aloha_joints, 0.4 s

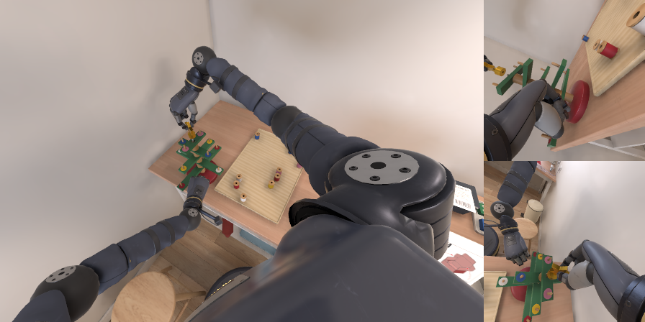R joints 55 32 -34 68 82 -91 -62, 608 -221 314, 0 0 -100, 12 99 0, 0, tips 15 37 124, 16 57 125, 7 45 63, -10 43 56, -22 42 51. L joints 49 -2 -113 61 -38 -39 88, 524 -162 61, 61 -10 -78, -40 81 -42, 0, tips 21 -44 81, 18 -48 125, 6 -43 74, -10 -40 66, -22 -39 60. Torso joints 879. Base. Head -40 54. Camera 107 -47 781, 45 -38 -81, -64 -77 0
[0.860, -0.031, -1.966, 1.057, -0.664, -0.685, 1.535, 0.00, 0.021, -0.044, 0.081, 0.018, -0.048, 0.125, 0.006, -0.043, 0.074, -0.010, -0.040, 0.066, -0.022, -0.039, 0.060, 0.967, 0.552, -0.593, 1.186, 1.428, -1.592, -1.089, 0.00, 0.015, 0.037, 0.124, 0.016, 0.057, 0.125, 0.007, 0.045, 0.063, -0.010, 0.043, 0.056, -0.022, 0.042, 0.051, 0.879, 0.000, 0.000, 0.000, -0.698, 0.942]

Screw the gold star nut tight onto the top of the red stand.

[0.860, -0.031, -1.966, 1.057, -0.664, -0.686, 1.535, 0.00, 0.022, -0.045, 0.081, 0.017, -0.048, 0.125, 0.006, -0.043, 0.075, -0.010, -0.040, 0.066, -0.022, -0.039, 0.060, 0.954, 0.551, -0.587, 1.179, 1.434, -1.582, -1.103, 0.00, 0.018, 0.053, 0.118, 0.019, 0.042, 0.119, 0.007, 0.045, 0.063, -0.010, 0.042, 0.056, -0.022, 0.042, 0.051, 0.879, 0.000, 0.000, 0.000, -0.696, 0.941]
